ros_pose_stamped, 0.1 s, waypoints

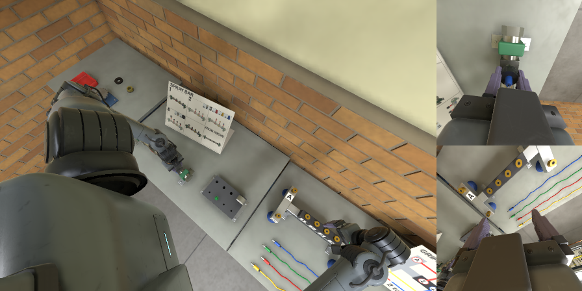R 562 -151 311, 0 0 -100, 0 -100 0, 94. L 87 410 103, 0 0 -100, -92 -39 0, 34. Base. Camera 183 55 1046, 15 37 -91, 92 -38 0
right_pose: {position: {x: 0.5616, y: -0.1506, z: 0.3108}, orientation: {x: 1.000, y: 0.000, z: 0.000, w: 0.000}}
right_gripper: {position: 0.0940}
left_pose: {position: {x: 0.0874, y: 0.4101, z: 0.1029}, orientation: {x: 0.833, y: -0.554, z: 0.000, w: 0.001}}
left_gripper: {position: 0.0340}
base: {forward: 0.0000, left: 0.0000, turn_left: 0.000}

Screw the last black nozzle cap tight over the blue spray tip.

right_pose: {position: {x: 0.5616, y: -0.1511, z: 0.3110}, orientation: {x: 1.000, y: 0.000, z: 0.000, w: 0.000}}
left_pose: {position: {x: 0.0880, y: 0.4092, z: 0.1038}, orientation: {x: 0.660, y: -0.751, z: -0.001, w: 0.001}}
left_gripper: {position: 0.0241}
base: {forward: 0.0005, left: -0.0004, turn_left: 0.001}
